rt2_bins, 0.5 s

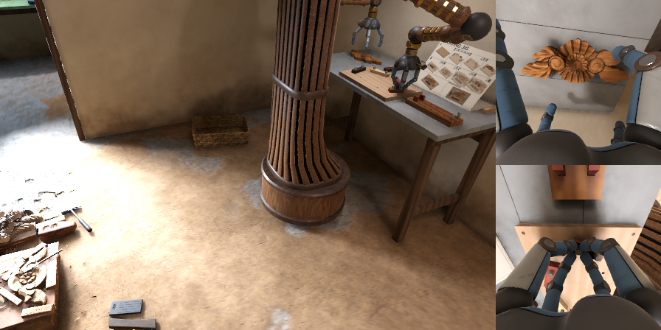R 446 -191 62, 0 1 -100, -72 70 0, 16, tips 0 -17 179, 18 0 179, 0 19 179, -19 -1 179. L 676 437 109, 0 0 -100, -78 62 0, 162, tips 0 92 179, 146 0 158, 0 -89 179, -145 0 158. Base. Camera -1059 -1568 808, 31 75 -58, 93 -37 1

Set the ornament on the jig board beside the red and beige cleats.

0 128 99 177 128 128 128 212 128 124 128 131 128 128 128 131 128 125 129 128 118 131 97 128 128 233 80 128 118 128 128 128 128 128 136 128 128 128 128 128 128 128
